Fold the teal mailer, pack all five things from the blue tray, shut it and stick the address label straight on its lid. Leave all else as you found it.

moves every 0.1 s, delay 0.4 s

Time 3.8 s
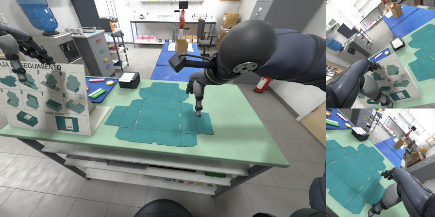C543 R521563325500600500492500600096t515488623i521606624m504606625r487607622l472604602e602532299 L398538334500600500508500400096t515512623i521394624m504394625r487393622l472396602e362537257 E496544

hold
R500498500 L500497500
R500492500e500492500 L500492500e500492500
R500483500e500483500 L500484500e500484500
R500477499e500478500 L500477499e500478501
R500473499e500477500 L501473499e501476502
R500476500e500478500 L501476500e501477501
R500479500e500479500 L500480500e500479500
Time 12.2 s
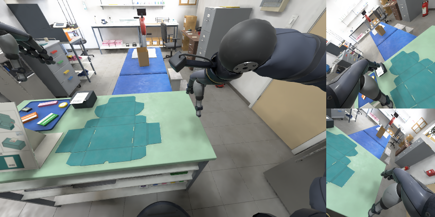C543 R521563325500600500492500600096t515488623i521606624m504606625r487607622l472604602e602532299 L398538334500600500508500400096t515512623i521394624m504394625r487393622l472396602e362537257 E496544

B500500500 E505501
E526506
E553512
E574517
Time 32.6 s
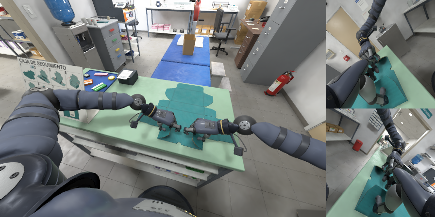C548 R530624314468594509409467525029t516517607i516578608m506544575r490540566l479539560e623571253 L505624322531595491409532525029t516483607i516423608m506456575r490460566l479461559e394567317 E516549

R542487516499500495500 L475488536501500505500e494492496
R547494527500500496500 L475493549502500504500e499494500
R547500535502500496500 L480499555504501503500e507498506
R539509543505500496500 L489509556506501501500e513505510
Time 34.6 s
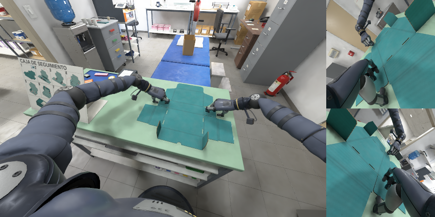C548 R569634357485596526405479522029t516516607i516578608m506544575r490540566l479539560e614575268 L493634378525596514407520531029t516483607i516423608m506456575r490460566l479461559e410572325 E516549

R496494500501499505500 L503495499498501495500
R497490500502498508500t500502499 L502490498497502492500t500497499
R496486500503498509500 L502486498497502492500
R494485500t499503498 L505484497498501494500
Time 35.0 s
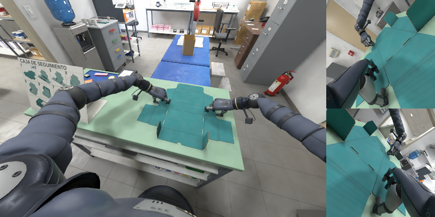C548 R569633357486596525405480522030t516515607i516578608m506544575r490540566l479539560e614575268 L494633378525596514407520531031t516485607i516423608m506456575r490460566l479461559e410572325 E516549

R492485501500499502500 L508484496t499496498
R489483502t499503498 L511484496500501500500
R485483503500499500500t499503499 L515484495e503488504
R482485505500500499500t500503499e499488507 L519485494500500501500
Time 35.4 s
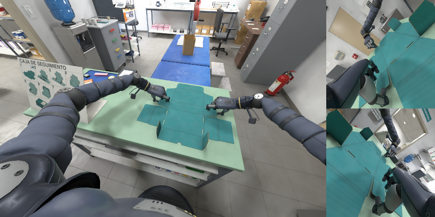C548 R568629357476593528407470520030t517515608i516578608m506544575r490540566l479539560e614577266 L494629378534593511410530531030t517485608i516423608m506456575r490460566l479461559e409574324 E516549

R479488506499500498500 L522488493500500502500
R476492507498500497500 L525492493500500503500
R474495507498501497500t501500500 L526496493500500503500t501500500
R474499507t501498501 L527500493
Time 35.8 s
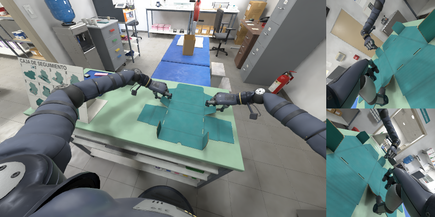C548 R565621358476593528407470519028t515517606i516578608m506544575r490540566l479539560e615574267 L498621377534593511410530531028t516482606i516423608m506456575r490460566l479461559e409570325 E516549

R475503507500500501500 L525504493499500499500t501502501
R477509506501499504500t502497501 L523510493499501496500t501503501
R481516505501498506500 L519516494498501494500t501504501e510512501
R486523504501499505500t502495501 L514522496t501505501e509513500
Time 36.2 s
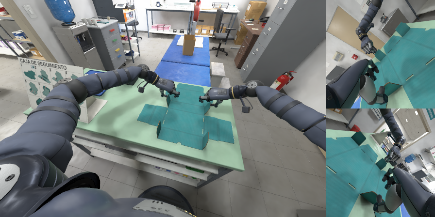C548 R555616361480594527406475521026t515520606i516578608m506544575r490540566l479539560e613569272 L508616374531594512409526531026t515480605i516423608m506456575r490460566l479461559e413566328 E516549

R490521503 L509521498
R495519500e495508502 L504520498
R499517499t500499500 L500516499
R500514500 L500513499
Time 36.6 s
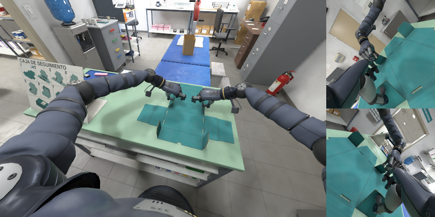C548 R546620363475593527407469519028t517517607i516578608m506544575r490540566l479539560e608572275 L517621371536593510410531532028t516483606i516423608m506456575r490460566l479461559e418569329 E516549

R500511500 L500510500
L500506500
hold
Rt499500500
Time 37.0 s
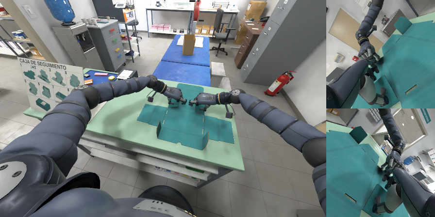C548 R544628364474592528407468519030t517516607i516578608m506544575r490540566l479539560e606577276 L519629371536593510410531532030t516484607i516423608m506456575r490460566l479461559e421574328 E516549

hold
Lt500500499
R500492500 L500492500
R500481500 L500481500
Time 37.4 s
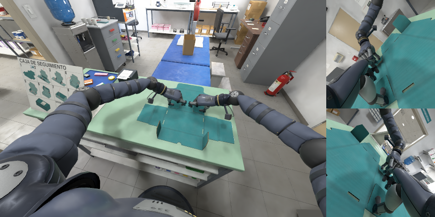C548 R544630364474592528407468519030t517516607i516578608m506544575r490540566l479539560e605579276 L519630371536593510410531532030t516484607i516423608m506456575r490460566l479461559e421575328 E516549

R502476500t500501500 L498475501
R504476498t500501499 L495476501
R510477497499500497500 L490477503501500502500e491482501
R516478495498501495500 L484478504501499505500t499500500e489477501
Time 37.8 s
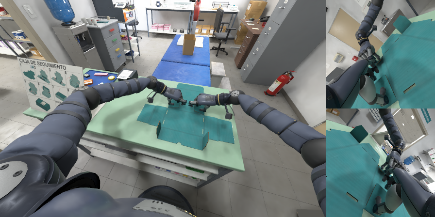C548 R544628363474592528407468519030t516516607i516578608m506544575r490540566l479539560e606578276 L519628371536593510410531532029t516484607i516423608m506456575r490460566l479461559e421575328 E516549

R524483488495501496500e514480491 L473483503498499506500e485481498
R533490479492500498500t500499500e517485485 L461490501494500506500e481488494
R539493473490500499500e518490480 L453492500491500506500e478491492
R542494470489500500500e518492477 L449493499491500506500t501500500e476491491
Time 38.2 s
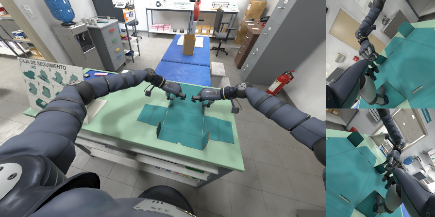C548 R547617363477593527406471520028t516517606i516578608m506544575r490540566l479539560e609572275 L515618372534593511410529532029t516484607i516423608m506456575r490460566l479461559e418569328 E516549

R542499467490500500500e518494475 L447500494492500505500
R539507464492500500500e518498470 L448508489493500504500
R532517462494500500500e517502467 L453516484495500503500
R526524462 L459523479
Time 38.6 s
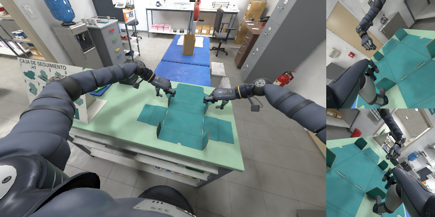C548 R562613353480597516406476524029t516517607i516578608m506544575r490540566l479539560e616566268 L497613372525597503407523529029t515483607i516423608m506456575r490460566l479461559e410562326 E516549

R521525465 L465525479
R516523471 L471523482
R509523482 L483523489
R503525494 L494524497
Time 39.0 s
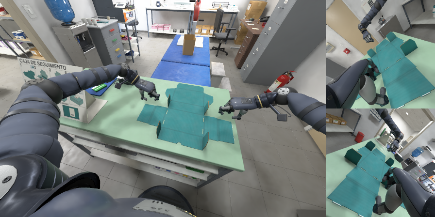C548 R578618336480598506406479526029t516517607i516578608m506544575r490540566l479539560e624565256 L475618366520598495406521526029t516484607i516423608m506456575r490460566l479461559e397561320 E516549

R500522501 L500521500
R498516502 L502516500
R496508501 L504508499
R494502500 L506502498
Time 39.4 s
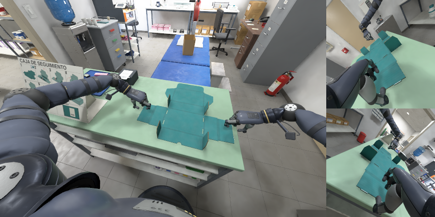C548 R584628326480598506406479526029t516517607i516578608m506544575r490540566l479539560e628568245 L465628360520598495406521526029t516484607i516423608m506456575r490460566l479461559e388565313 E516549

R492502502 L509502497
R491502503e499498504 L509502498e503498503
R494502502 L506502499
R495502501t500501500 L504502499t499499500
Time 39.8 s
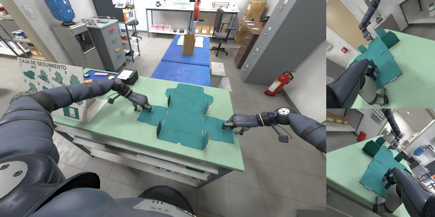C548 R583633327480598506406479526029t516517607i516578608m506544575r490540566l479539560e627571246 L466633360520598495406521526029t516483607i516423608m506456575r490460566l479461559e389568313 E516549

R496499501500500502500 L503499499499500498500
R497495501501500505500 L503495499498500496500
R497490501502500508500t500503499 L503490499498500493500
R497486500503500509500 L502486499498501491500t499497499
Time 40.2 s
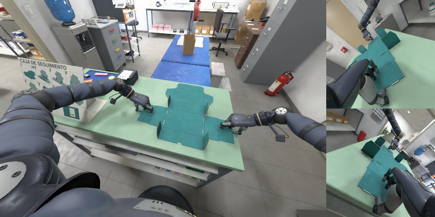C548 R581633327480598506406479526030t516515607i516578608m506544575r490540566l479539560e627570247 L468633359519598495406520526030t517485607i516423608m506456575r490460566l479461559e390567314 E516549

R495485500502499506500t499504498 L504485498498501493500t499496498
R493484502t499504498 L507485498
R490484503t499504498 L511484497t499495498
R487483504t499504498 L514483496t499495498
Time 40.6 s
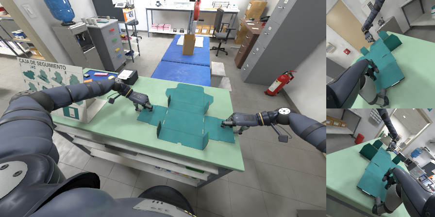C548 R581630327473596508408472526031t517514608i516578608m506544575r490540566l479539560e627571245 L468630359526596493407527525031t516486608i516423608m506456575r490460566l479461559e389567312 E516549

R483485504499500500500t498504498 L517484495500500501500
R481488505499500498500 L520488494500500502500t498496498
R480492506499499498500t499503499e498493510 L521492494500501502500e507493507
R480495507499499498500 L520496495500501502500
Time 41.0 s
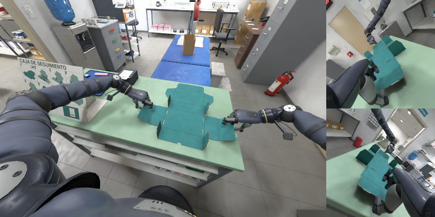C548 R579624328470595509408469526030t517515607i516578608m506544575r490540566l479539560e627570245 L470624359530595492408531525030t516485607i516423608m506456575r490460566l479461559e388567312 E516549

R483498506t499500500 L517499496500500502500
R486500504499500499500t499499501 L513501497500500502500t500501500
R492502503t499498501 L509502499t500502501
Rt500497501 Lt501503501
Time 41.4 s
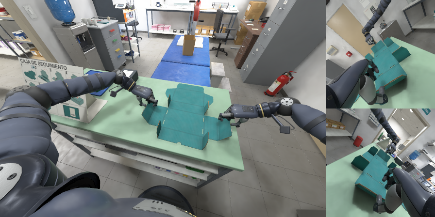C548 R572618330473596508407472526026t516520605i516578608m506544575r490540566l479539560e627567248 L477618357527596493407527526026t515480605i516423608m506456575r490460566l479461559e389563314 E516549

Rt500497501 Lt501504501
Rt500497501
Rt500497501 Lt500504501
hold
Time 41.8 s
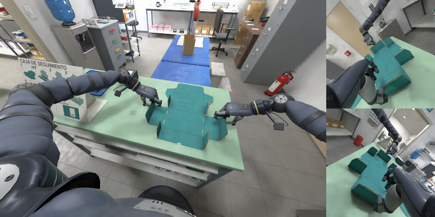C548 R568616331475597507407474526026t515519606i516578608m506544575r490540566l479539560e626566250 L481616355524597493407525526026t515480605i516423608m506456575r490460566l479461559e391562316 E516549

hold
Rt501498500
R500505501t500494504i499504504 L500506501t501497500i501504500
R505507499500500501500t500487513i499511516 L495507502499500499500t501491500i501508500
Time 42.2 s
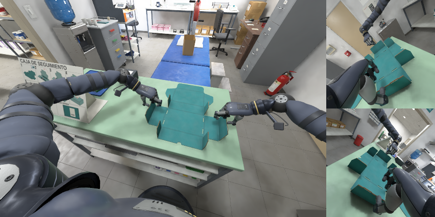C548 R568616331475597507407474526029t515517607i516578608m506544575r490540566l479539560e626566250 L481616356524597494407525526028t516483606i516423608m506456575r490460566l479461559e392562316 E516549

R511509498500500502500t498483517i499509516 L489509504498500498500t501493499i501506498m500500498r500500499l500500499
R515515496500499503500t498488515 L485511505498501497500t502486496i502514494m500500497r500500497l500500498
R514518497500499505500t498503507i500502503 L483513506498501497500t503479492i504520490m500500497l501500497
R518513497501500505500t501511503 L480515506499500497500t503480492i503518491m500500497r500500497l501499497
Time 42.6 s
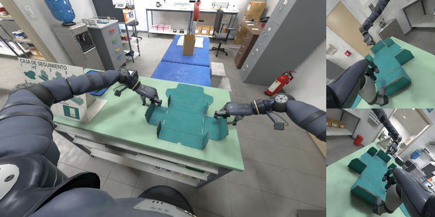C548 R568616331475597508407474526033t516514608i515581611m506544575r490540566l479539560e626566250 L481616356524597494407525526026t516482606i516425608m506456575r490460566l479461559e391562316 E516549

R520509494t502512501 L480512505t502487496i501511497m500500497r500500497
R511491496500500499500t502509499i501500500e503492496 L490492505500500501500t500515508i498488507m500500502r500500502l500500502e498494499
R498472501499500495500t501504499e503482502 L504473506501500504500t500515507i498488507m500500502r500500502l500501503e503485505
R479464507496500487500t499497500e498475515 L521471514502500507500t499513505i497488506m500500502e516485516
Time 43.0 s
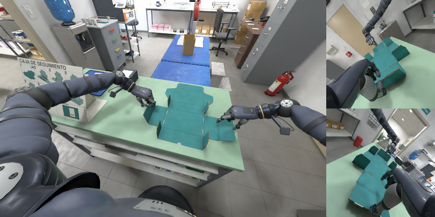C548 R575620329472596508408470526054t515498624i514590625m506544575r490540566l479539560e627568246 L474620357528596492408529526000t517462600i520444600m506456571r490460563l479461557e389564313 E516549

R462467512494500481500t498494500e492472531 L534479523502500509500i499495503m500500502r500500502l500500502e533486526
R451476516495500482500e485475540 L541485528503500510500
R448486516496500486500e480479543 L543489529503500510500m500500502
R446495514497500492500e477488540 L544494527503500510500
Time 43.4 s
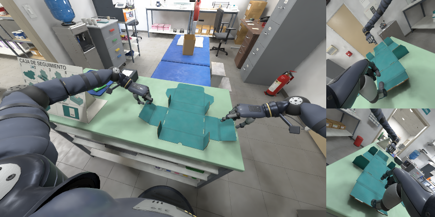C548 R577614328476597507407475527043t517509624i515590625m506544575r490540566l479539560e628565245 L472615360525596493407526526010t518471606i518436606m506456572r490460564l479461558e388562313 E516549

R447503513499500497500e476494537 L544500525503500509500
R451515512500500499500 L540507523503500507500
R458527510 L533514518503500506500
R471539507 L519519511
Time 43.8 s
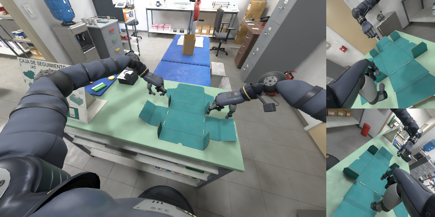C548 R557605334500600500404500527048t515503624i515590625m506544575r490540566l479539560e622554260 L490609372511599496404511527014t517473607i517433608m506456574r490460566l479461560e406556325 E516549

R485545504 L506520504501500501500
R494540501501500500500 L500513500
R498530499e496513502
R500521499e498506501
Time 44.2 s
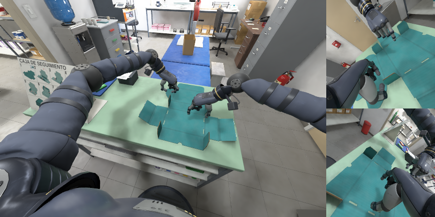C548 R537614339502600499404503527048t515503624i515590625m506544575r490540566l479539560e611555275 L505613381500600499404500528014t517473607i517433608m506456574r490460566l479461560e430556333 E516549

R501514500e499505500
R502514500i499501500e499508499
R502517500i499502500e498508500
R502518500
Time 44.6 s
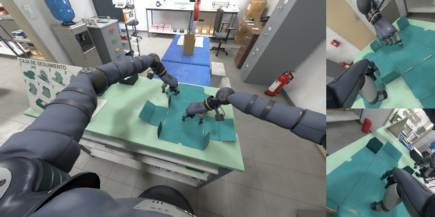C548 R534629340502600499404503527048t515503624i515590625m506544575r490540566l479539560e608564278 L506617382500600500404500528014t517473607i517433608m506456574r490460566l479461560e433559333 E516549

Ri499503500
Ri499504500
Ri499505500
hold
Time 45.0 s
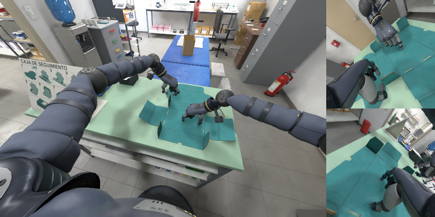C548 R534630341500600501404500527048t515503624i515588625m506544575r490540566l479539560e608566279 L506617382500600500404500527014t517473607i517433608m506456574r490460566l479461560e433559334 E516549

Ri499506500
L500502504
Rt500501501i499507500 L501503506
L501503506
Ri498508500
Ri498508499
Rt500498500
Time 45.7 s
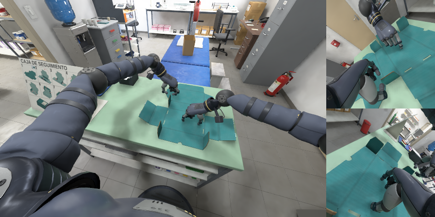C548 R534630341500600501404499527048t515503624i515588625m506544575r490540566l479539560e608566279 L506617383500600500404500527014t517473607i517433608m506456574r490460566l479461560e433559334 E516549

Rt500505500i500497500m500500499r500500499l500500499 L500504503t500497500i500503500
Rt501513500i501488500m500500497r500500497l500500498 L502511502t501495500i501505500
Rt501518500i501484500l501500497 L505519500i501506500
Rt501515500i501487500m500500497r500500497 L505522500499499500500i500506500
Rt500512500i500492500m500500497r500500497l501501497 L502519502t500498500i501506500
